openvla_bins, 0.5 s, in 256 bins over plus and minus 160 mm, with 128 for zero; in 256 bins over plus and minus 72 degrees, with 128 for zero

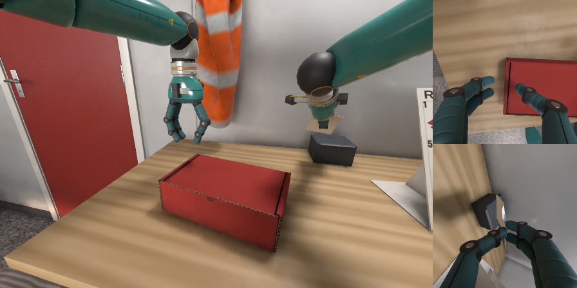R 308 -80 518, 54 18 82, 17 -98 11, 0, tips 0 -4 145, 12 9 146, -12 8 146. L -73 -20 478, 0 93 36, 90 16 -41, 36, tips 0 27 146, 12 -26 147, -12 -26 146. Base. Camera 292, 0 -94 -35

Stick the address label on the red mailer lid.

105 120 150 128 121 125 0 128 128 128 128 128 128 128 128 128 110 128 128 128 120 125 73 128 128 128 128 128 128 128 128 128 122 150 120
